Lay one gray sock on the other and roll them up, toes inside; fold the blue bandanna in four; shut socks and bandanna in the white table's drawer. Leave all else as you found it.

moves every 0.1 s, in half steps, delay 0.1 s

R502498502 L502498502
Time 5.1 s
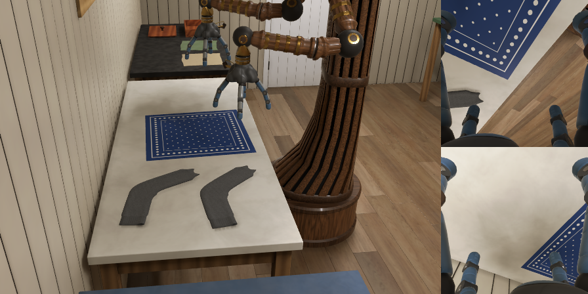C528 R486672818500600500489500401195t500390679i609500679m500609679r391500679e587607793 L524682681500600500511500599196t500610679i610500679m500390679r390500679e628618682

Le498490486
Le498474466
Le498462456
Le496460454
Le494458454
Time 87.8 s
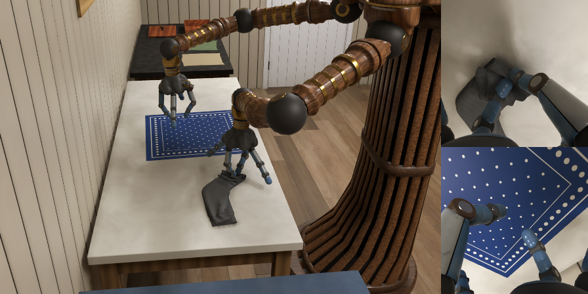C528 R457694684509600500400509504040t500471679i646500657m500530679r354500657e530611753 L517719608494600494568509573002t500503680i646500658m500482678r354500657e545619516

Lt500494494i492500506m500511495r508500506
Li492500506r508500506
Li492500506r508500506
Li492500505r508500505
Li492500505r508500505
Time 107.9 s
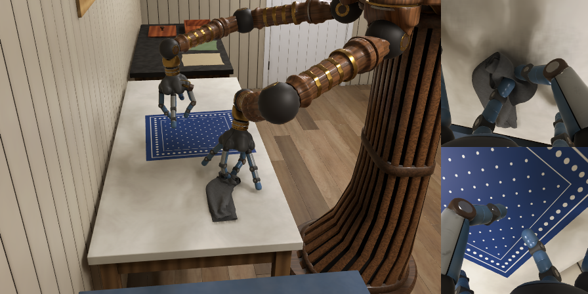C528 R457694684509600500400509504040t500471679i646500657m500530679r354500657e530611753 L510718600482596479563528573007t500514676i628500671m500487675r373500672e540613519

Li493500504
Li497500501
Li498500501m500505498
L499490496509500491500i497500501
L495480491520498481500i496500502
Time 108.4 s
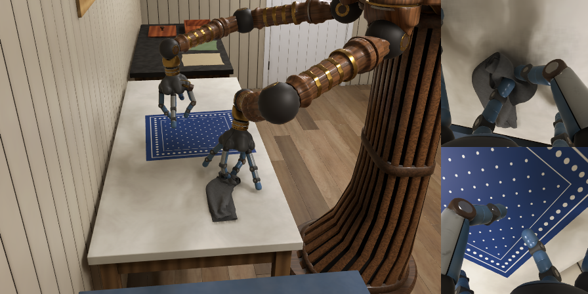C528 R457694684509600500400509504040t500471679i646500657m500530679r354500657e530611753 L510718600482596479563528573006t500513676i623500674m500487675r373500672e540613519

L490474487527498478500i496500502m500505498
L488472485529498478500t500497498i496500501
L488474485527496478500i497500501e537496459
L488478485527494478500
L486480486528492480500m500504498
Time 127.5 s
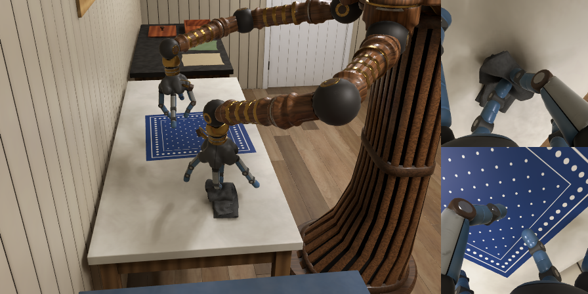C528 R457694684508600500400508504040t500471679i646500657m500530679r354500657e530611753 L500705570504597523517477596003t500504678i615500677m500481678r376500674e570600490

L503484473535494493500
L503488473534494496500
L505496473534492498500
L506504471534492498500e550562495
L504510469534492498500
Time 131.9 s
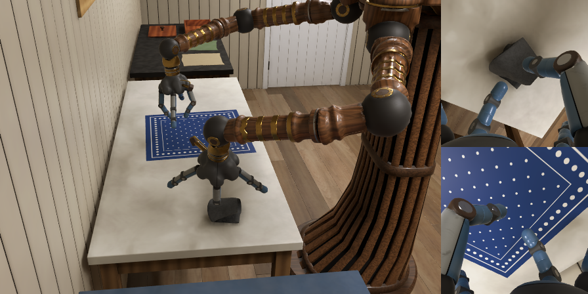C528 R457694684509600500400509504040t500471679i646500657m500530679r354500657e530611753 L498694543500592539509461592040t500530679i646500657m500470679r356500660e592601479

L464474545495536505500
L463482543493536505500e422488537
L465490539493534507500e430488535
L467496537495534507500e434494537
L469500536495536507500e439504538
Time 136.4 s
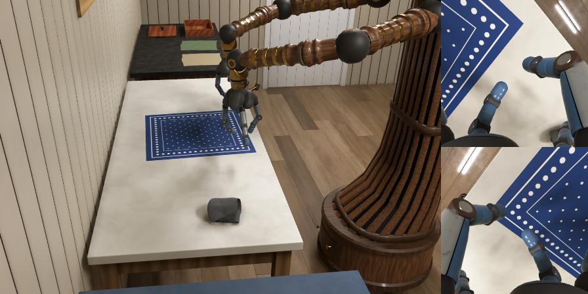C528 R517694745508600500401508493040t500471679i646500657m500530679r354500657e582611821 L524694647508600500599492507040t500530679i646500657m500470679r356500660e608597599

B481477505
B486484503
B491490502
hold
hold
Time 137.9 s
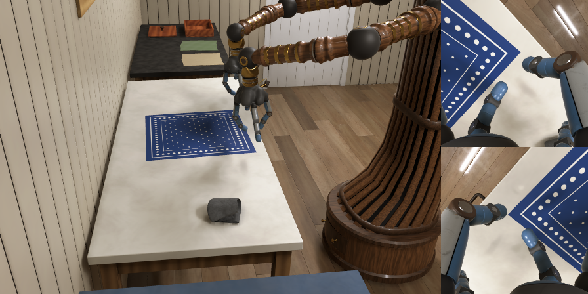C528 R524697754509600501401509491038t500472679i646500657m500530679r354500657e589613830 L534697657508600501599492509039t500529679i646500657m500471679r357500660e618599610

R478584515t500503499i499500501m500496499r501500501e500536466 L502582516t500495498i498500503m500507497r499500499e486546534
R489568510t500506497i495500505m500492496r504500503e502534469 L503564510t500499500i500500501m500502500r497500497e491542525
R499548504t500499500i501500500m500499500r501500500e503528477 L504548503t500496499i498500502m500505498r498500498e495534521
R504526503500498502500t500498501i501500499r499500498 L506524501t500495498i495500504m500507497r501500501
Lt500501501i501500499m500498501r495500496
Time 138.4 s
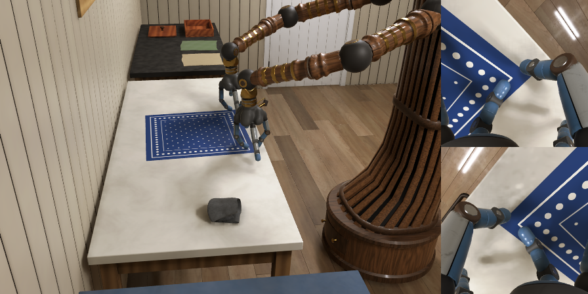C528 R519718757510600501401510490023t500478677i644500659m500522677r357500660e589622824 L534718660509600501599491510028t500524678i645500659m500477678r359500662e616611616

Ri502500498m500503502r498500499 L502500500t500501501i501500499m500499501r495500496
Rm500504502r500500501 Lt500503502i504500497m500495503r495500496
Ri504500496r500500501 Lm500494503
R502502500m500505503 Lm500493504
L502502500m500492504r498500498
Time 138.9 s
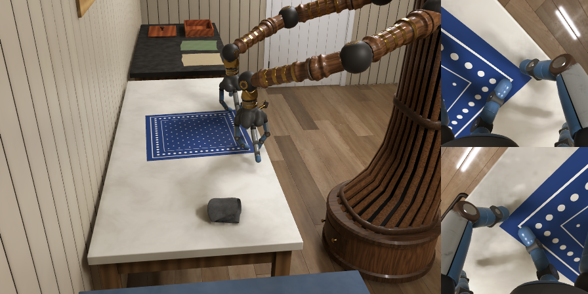C528 R519719757509600501401509490027t500476679i644500660m500522677r354500658e590623824 L534719660509600501599491510025t500524679i646500658m500480676r355500659e616611616

Rm500506503r499500499 L502504500m500491504
Ri504500496m500507503 Li502500498
Rm500507504 Lm500490505
Lm500489505
Rm500508504 Lm500488506
R506504501 L504504501m500487506
R525504503m500509504 L521504503m500486506
R547504506m500509504 L537506503m500485506
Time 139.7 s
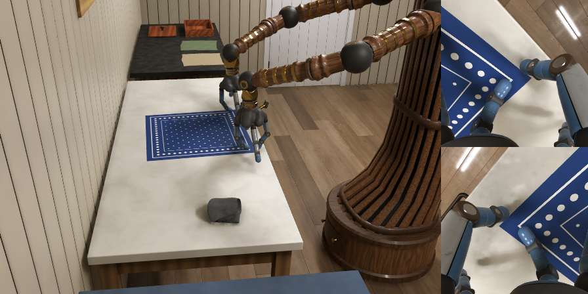C528 R520719757508600501401508490027t500476679i643500660m500523678r355500659e590623824 L534719660508600501599492510026t500525679i644500659m500479677r356500659e617611616

R557506507 L547508504
R559506506e514508532 L551510505
R559508506m500504502e512506529 L549512506m500494503
R557508507m500503502e514510526 L549512504m500496503
R555506505500500498500m500502501e516512526 L547510504500500498500m500498503
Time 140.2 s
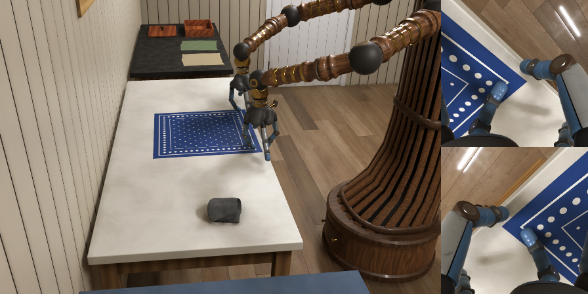C528 R533718759507600501401507490033t500476679i643500660m500528680r355500659e594624836 L545718661506600500599494510036t500525679i644500659m500469680r356500659e622610608

R551506505501500504500m500501501e518510530 L543508504500500502500m500499503
R539504505498500516500m500500501e521508538 L535506503500500514500m500500502
R525502503497500527500 L525504503497500527500m500501501
R516502502496500533500m499499500 L520504501496500533500m501502500e532496468
R514504502495500537500m500497499 L516506502497500535500m500503499e534502469
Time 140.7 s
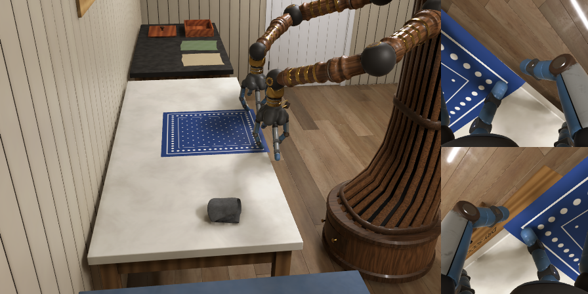C528 R543719760493600500401493490033t500475679i643500660m500529681r355500659e600625848 L553718662493600499599507510036t500525679i644500659m500470682r356500659e630608598

R512506502495500537500m500497498 L512506502497500537500m500504498e538518471
R510508501497500537500 L510506503497500537500m500504497e539530475
R508508501497500537500 L508508503497500537500e543540476
R508510501495500539500m500499500 L506510501497500539500
R506510501495500539500 L504510501497500539500
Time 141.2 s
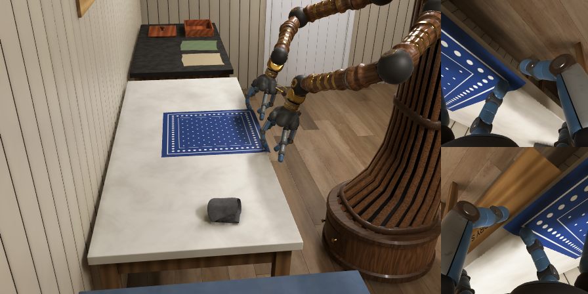C528 R544720760459591496409459491030t500475679i643500660m500525679r355500659e609631857 L555720662459591495591541509030t500525679i644500659m500475679r356500659e642613590

R504510499495500539500 L504510501497500539500
R498512500497500539500e537548505 L500510500495500539500e554576497
R496514501497500537500e534546500 L496512499495500539500e553576505
R490514499497500535500e534546498 L490512499497500535500e548574510
R486508500498500531500 L486508500498500531500e538562513
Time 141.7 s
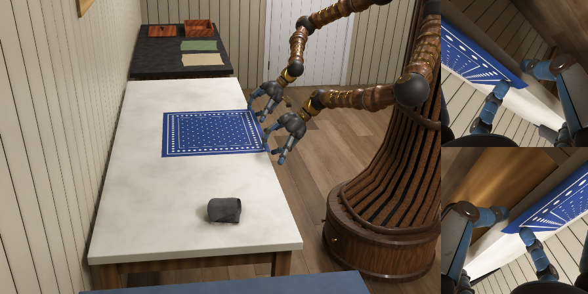C528 R543723760430571493429430493029t500475679i643500660m500525679r355500659e620644861 L553723662430571493571570507030t500525679i644500659m500475679r356500659e657632587

R488492500498500518500 L488492500498500518500e519532508
R490478501 L490476499e500502500
R492468501 L492468499e491486495
R494466501 L494468499e489482495
R498478500 L498478500e494490499
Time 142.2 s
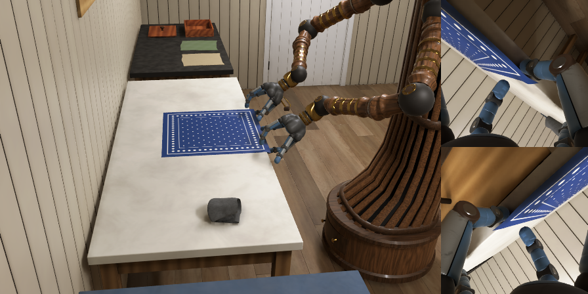C528 R539719759420560492440420494029t500475679i643500660m500524679r355500659e622647861 L549719661421561492560580506030t500525679i644500659m500475679r356500659e661638588

Le496498501
hold
hold
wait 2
L502500500
L502500498
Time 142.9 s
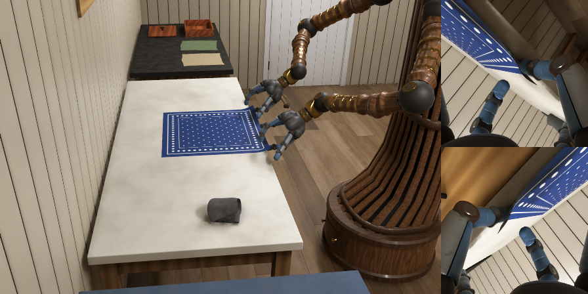C528 R539717759420560492440420494029t500475679i643500660m500524679r355500659e622646861 L549717661421561492560580506030t500525679i644500659m500475679r356500659e661637587

hold
hold
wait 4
Rt500504500i503500497m500495500 Lt500496500i502500498m500504500r498500498
Rt500505500m500494500 Lt500495500m500505500
Rt500505500m500494499 Lt500495500m500505500
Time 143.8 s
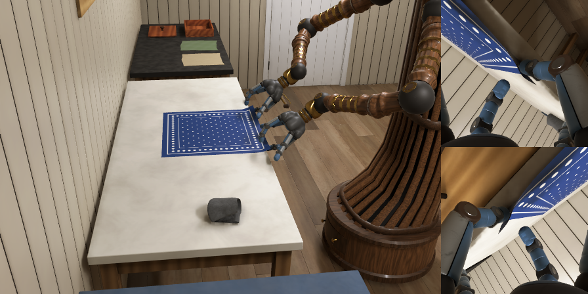C528 R539717759421560492440420494025t500477679i643500660m500522679r355500659e622646861 L549717661421561492560580506026t500523679i644500660m500477679r356500660e661637587

Rt500499499m500494499 Lt500500499m500506500
Rm500494499 Lm500506500
Rm500495500 Lt500501500m500506500
Rm500495500 Lm500506499
Rm500495500 Lm500506499
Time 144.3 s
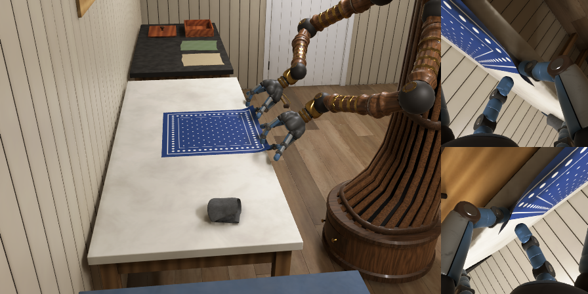C528 R539717759421560492440420494017t500477678i642500661m500514679r355500659e622646861 L549717661421561492560580506017t500522679i643500660m500485679r357500660e661637587

Rt500499501m500495500 Lm500506500
Rm500495500 Lm500505500
Rm500494501 Lm500506501
Rm500493501 Lm500507501
Rt500502500m500493500 Lt500498499
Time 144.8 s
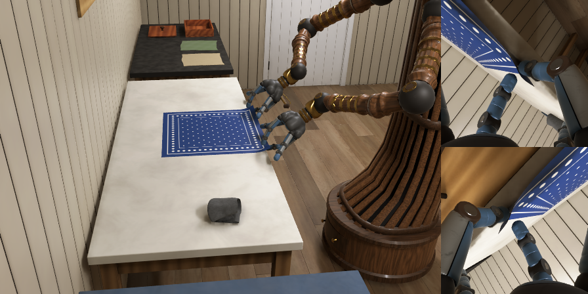C528 R539717759420560492440420494011t500476679i642500661m500507681r355500659e622646861 L549717661421561492560580506010t500522679i643500660m500493681r357500660e661637587

Rt500505498i502500498m500493495r500500499 Lt500494498i501500499m500507494r499500499
Rt500508497i499500501m500490493r503500503 Lt500493497i498500502m500509493r502500502
Rt500506497i497500502m500494496r505500504 Li496500503r504500503
Ri497500502m500498500r503500503 Li496500503m500502498r504500503
Ri497500502r503500502 Lr503500502
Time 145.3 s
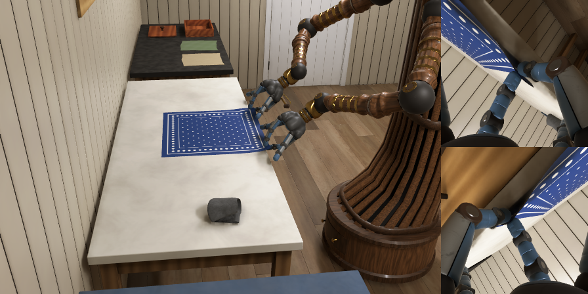C528 R539717759421560492440420494000t500479678i639500663m500498677r360500663e622646861 L549717661421561492561579506000t500520679i638500664m500501677r362500664e661637587

Ri494500504r503500502 Li501500500m500502499
Ri493500505
Ri493500504m500497498 Lr496500497
Ri495500503 Li498500501
Li495500503r496500497
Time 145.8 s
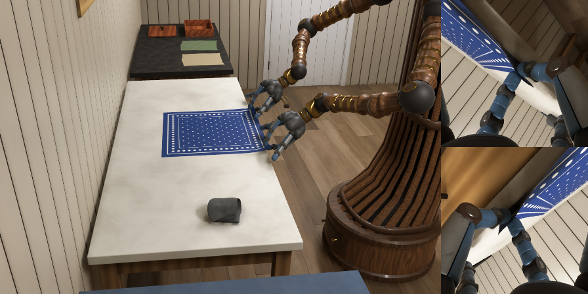C528 R539717759421560492440420494000t500479678i630500669m500498678r368500669e622646861 L549717661421561492561579506000t500520678i636500666m500501677r367500668e661637587

Li495500503
Li495500503
hold
hold
hold
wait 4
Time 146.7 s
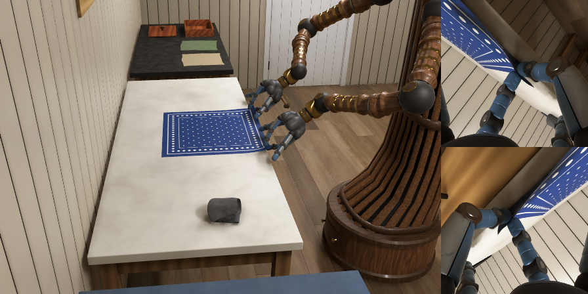C528 R539717759421560492440420494000t500480678i629500670m500499678r369500669e622646861 L549717661421561492561579506000t500520678i629500670m500501677r366500668e661637587

hold
hold
hold
hold
hold
hold
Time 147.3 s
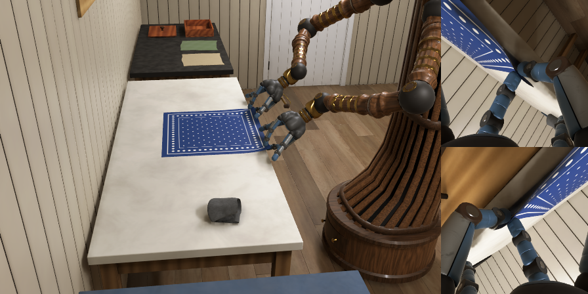C528 R539717759421560492440420494000t500480678i629500670m500499678r369500669e622646861 L549717661421561492561579506000t500520678i629500670m500501677r366500668e661637587

hold
hold
hold
hold
hold
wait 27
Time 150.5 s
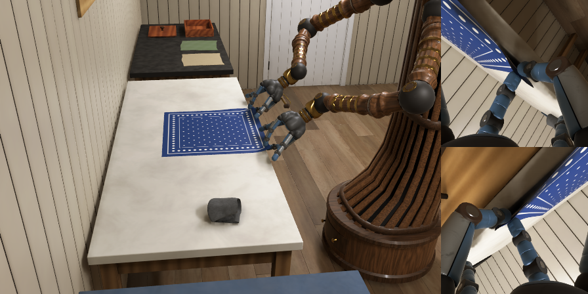C528 R539717759421560492440420494000t500480678i629500670m500499678r369500669e622646861 L549717661421561492561579506000t500520678i629500670m500501677r366500668e661637587

hold
hold
hold
hold
hold
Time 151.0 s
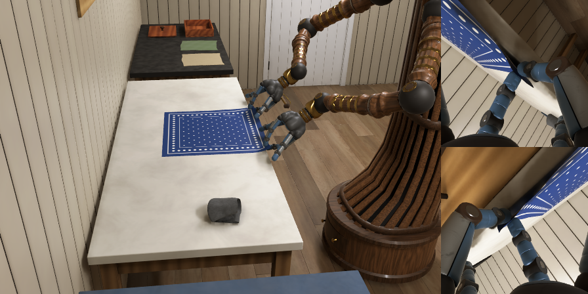C528 R539717759421560492440420494000t500480678i629500670m500498678r369500669e622646861 L549717661421561492561579506000t500520678i629500670m500501677r366500668e661637587

hold
hold
hold
hold
hold
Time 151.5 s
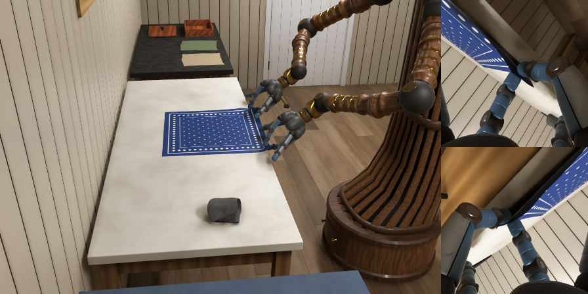C528 R539717759421560492440420494000t500480678i629500670m500498678r369500669e622646861 L549717661421561492561579506000t500520678i629500670m500501677r366500668e661637587

hold
hold
hold
hold
hold
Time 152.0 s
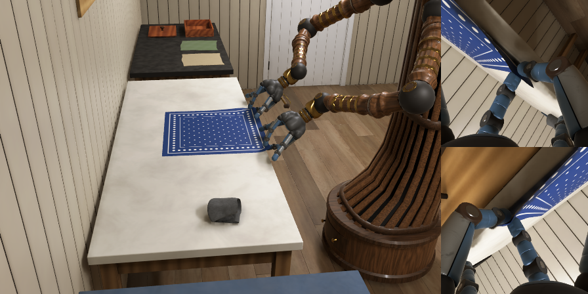C528 R539717759421560492440420494000t500480678i629500670m500498678r369500669e622646861 L549717661421561492561579506000t500520678i629500670m500501677r366500668e661637587

hold
hold
R504462501500500498500 L505460505500500498500e489474493
R510426503501500494500 L509424509499500496500e482450484
R519414504501500492500t500505498i499500501m500496498r495500497 L516414514501500494500t500494498i499500501m500504498e480440483
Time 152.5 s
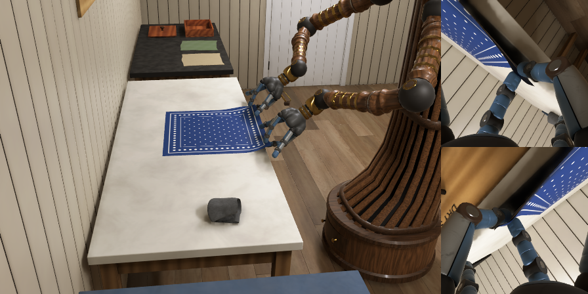C528 R539711759421561492439421494000t500480678i629500670m500498678r369500669e621644862 L549711662422562492561579506000t500519678i629500670m500500677r366500668e660634586

R521414505501500492500i496500502m500495497r497500498 L520414515501500492500t500494497i496500502m500505497r500500499e480440485
R526408511501500490500t500506497i494500504m500493496r499500499 L526408517501500490500t500493496i494500504m500507496r501500501e478434487
R530406514500500488500t500507497i492500504m500492496r503500502 L531404518500500488500t500492496i493500504m500509496r502500501e476430489
R531404518500502488500i493500504r504500502 L531402520500500488500i493500504e477428491
R533404520502500488500i494500503r505500503 L533404520500500488500r500500499e477428495
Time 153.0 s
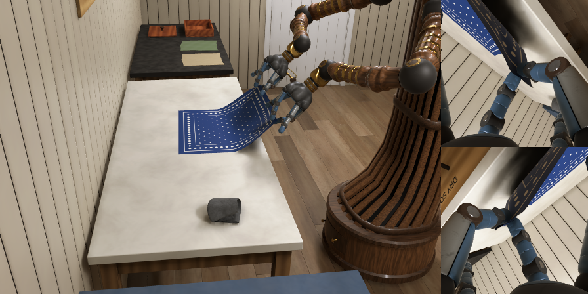C528 R546686762428569492432427493000t500480678i622500674m500498678r368500669e617630869 L556686666428569493568573507000t500519679i623500674m500501677r371500671e656617582

R533404520502500488500t500508496i496500502m500492495r506500504 L533404520500500488500i496500502r498500499e478430499
R533404520502502488500i497500501r508500504 L533404520500500488500i497500501e478426501
R535404518502502488500r505500503 L533404520502500488500i497500501e480428505
R535404518502500488500r503500502 L533404522502500486500m500508496e481428507
R533406518500500488500r504500502e497462504 L533404522500500486500e481428509
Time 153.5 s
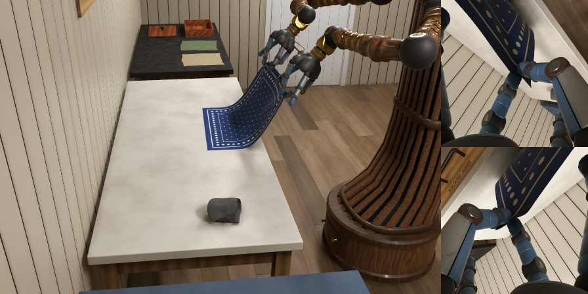C528 R556660767436577493424436492000t500480679i616500677m500498678r377500674e616613874 L565660671436577494576564508000t500520679i616500677m500502678r372500672e651597580

R533406518500500488500r502500501e497442510 L535404520500500488500i499500500e487428508
R533406520502500486500e495424511 L533404520500500488500e489430510
R533402520502500488500i499500500r501500500e497428508 L533402520500500488500e487430512
R535404518502500488500e501438506 L533406520502498488500e490434515
R533404518502500486500e501436504 L533404520502498488500e492436515
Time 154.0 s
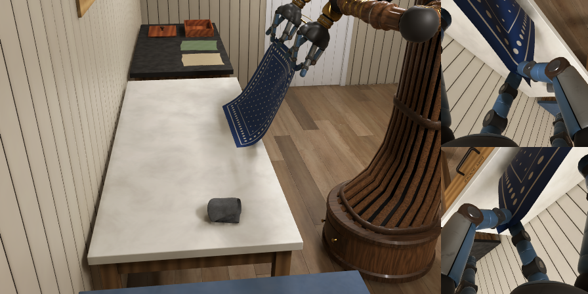C528 R565634773445583494417445491000t500480678i615500677m500498678r380500676e616596878 L575634676445583494583555508000t500520679i615500677m500502678r372500671e649577582

R533404520502502486500r503500501e502438502 L533404520500500486500e492438515
R531410518500502488500r503500501e502444502 L531412518500500488500e494444517
R519444510r503500501 L520446512501500492500
L509482505
R502498498
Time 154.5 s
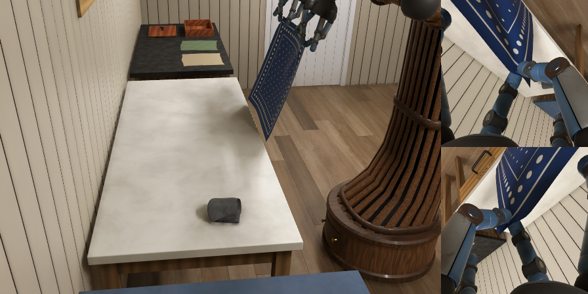C528 R572614777453588495412452491000t500480678i615500677m500498678r384500677e618581880 L582614681453588495588547509000t500520679i615500677m500502678r372500671e648562586

hold
hold
hold
L506496499
R504498499
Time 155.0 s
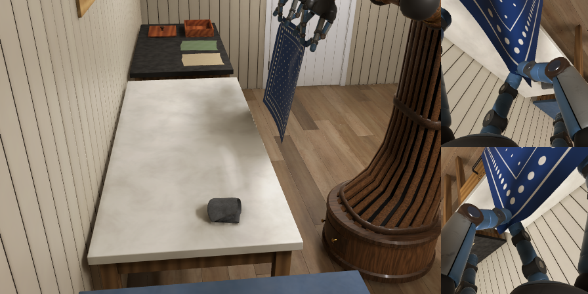C528 R572614777453588495412453491000t500480678i615500677m500498678r385500677e617580879 L582615681454588495588547509000t500520679i615500677m500502678r372500671e648561586

R504498499
hold
hold
hold
hold
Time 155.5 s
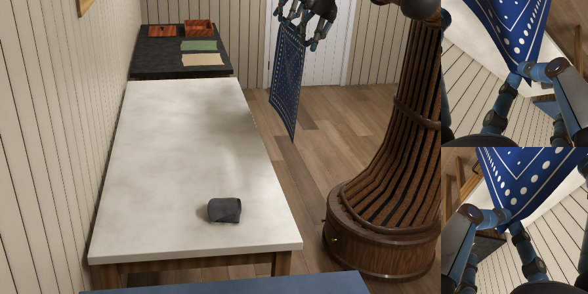C528 R572614777453588495412453491000t500480678i615500677m500498678r385500677e617580879 L582614681454588495588547509000t500520679i615500677m500502678r372500671e648561586

hold
hold
hold
hold
hold
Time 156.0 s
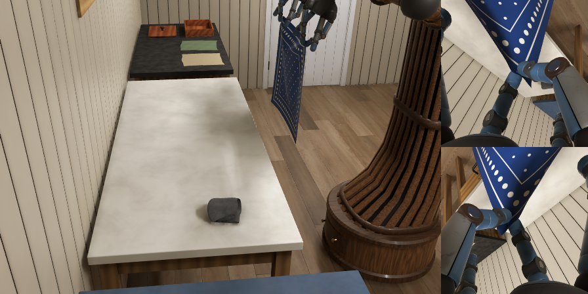C528 R572614777453588495412453491000t500480678i615500677m500498678r385500677e617580879 L582614681454588495588547509000t500520679i615500677m500502678r372500671e648561586

hold
hold
hold
hold
hold
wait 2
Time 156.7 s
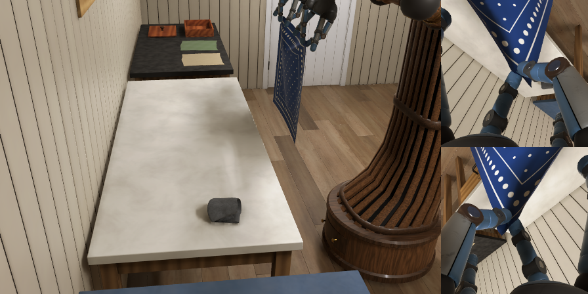C528 R572614777453588495412453491000t500480678i615500677m500498678r385500677e617580879 L582614681454588495588547509000t500520679i615500677m500502678r372500671e648561586

hold
hold
hold
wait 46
R500506500 L500506500500500502500
R488540498501500504500 L488540498499500506500
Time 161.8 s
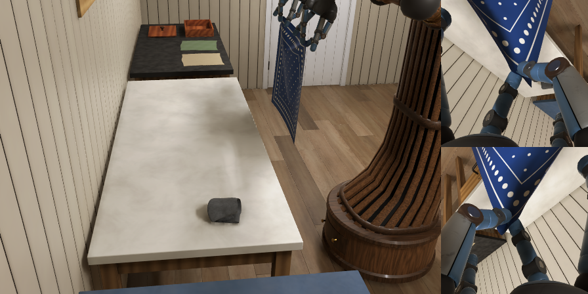C528 R572614777453588495412453491000t500480678i615500677m500498678r385500677e617580879 L582615681453588495588547509000t500520679i615500677m500502678r372500671e648561586

R473574495499500510500 L473574495499500508500
R455582494500500512500e502558502 L455582496499500510500e484554498
R441574494500500512500e500550498 L441574496500500512500e482550502
R429558493499500510500e495544493 L429560493500500512500e481546507
R418546493497500510500e490538487 L418546491499500510500e477540511
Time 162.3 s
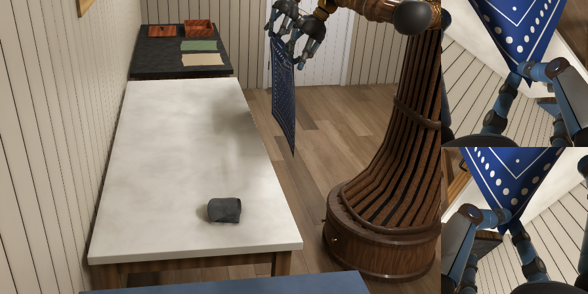C528 R559633775446584495416446492000t500480678i615500677m500498678r385500677e617592879 L569633679446584494584554509000t500520679i615500677m500502678r372500671e644572586

R414540491497500510500e488534483 L414540491499502510500e478538513
R412540493499500510500e485534482 L414540491500502512500e478538515
R414542493500500512500e485534480 L416542489498500512500e476540515
R416546491498500512500e485538478 L416546491499500510500e472544516
R418550493498500512500e487540478 L418550491500500512500e476546519
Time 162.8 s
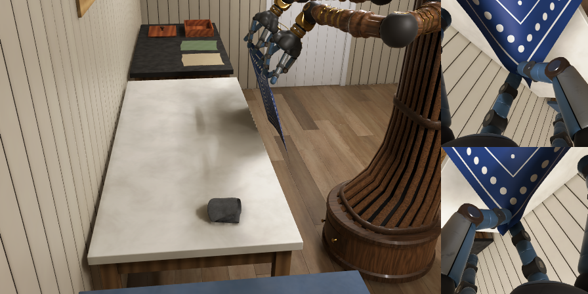C528 R535646773439579494421439492000t500480678i615500677m500498678r385500677e613601875 L544646677439579493579561508000t500520679i615500677m500502678r372500671e638582589

R418552493500500512500e487542478 L420552490500500512500e474548518
R420552492500500512500e487540476 L420552490500500512500e475550522
R420552492498500512500e486540472 L420554492500500512500e475552525
R420554492498500514500e486542470 L420554492500500514500e475550527
R420554492500500514500e485540466 L422554492498502514500e473550528
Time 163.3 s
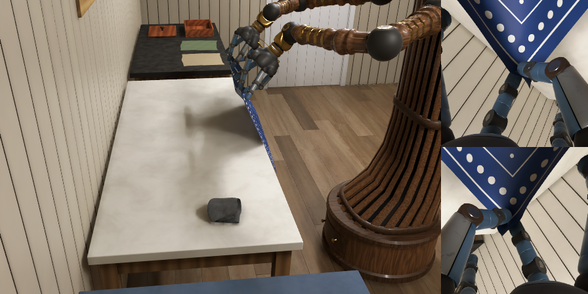C528 R511661770432573493427432493000t500480678i615500677m500498678r385500677e609611868 L521661674432573493573568508000t500520679i615500677m500502678r372500671e631594595

R420554492500498512500e483540462 L422552490498502512500e476550533
R420552492498500512500e485538460 L420554490500500512500e474552536
R422554492498500512500e482538456 L420554490500500512500e473550542
R420554492500500512500e482536452 L422554490500500512500e474548544
R421554494499500510500e479534446 L422554492499500510500e470546550
